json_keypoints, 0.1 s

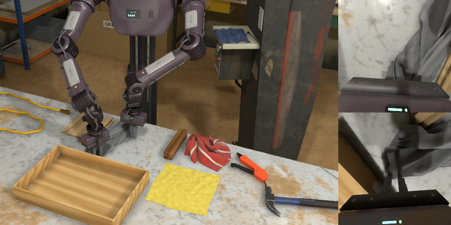R 530 -173 14, 0 0 -100, -66 75 0, 16. L 369 -26 13, 1 0 -100, -36 -93 0, 2. Base. Camera 1946 68 1114, -85 3 -53, 2 100 3
{"right": {"points": [529.1, -172.6, 133.6, 541.5, -186.2, 13.7, 517.6, -158.9, 13.6]}, "left": {"points": [368.7, -25.8, 133.5, 365.5, -36.0, 13.4, 373.3, -15.4, 13.5]}, "base": [0.0, 0.0, 0.000]}

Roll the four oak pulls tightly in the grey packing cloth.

{"right": {"points": [529.1, -173.0, 131.5, 539.7, -185.1, 11.5, 518.3, -160.9, 11.5]}, "left": {"points": [368.7, -25.6, 131.8, 365.1, -36.5, 11.8, 373.6, -14.2, 11.9]}}
